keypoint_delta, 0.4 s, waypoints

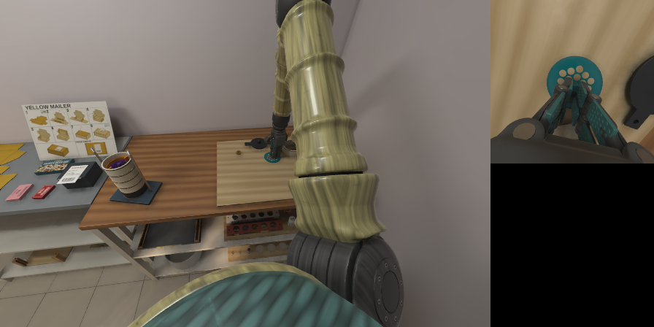R 170 647 769, -1 100 0, -22 0 98, 11. Base. Head -44 43. Camera 677, 0 68 73, 100 0 0

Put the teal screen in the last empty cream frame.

R500486499498500512502500491 B500500500
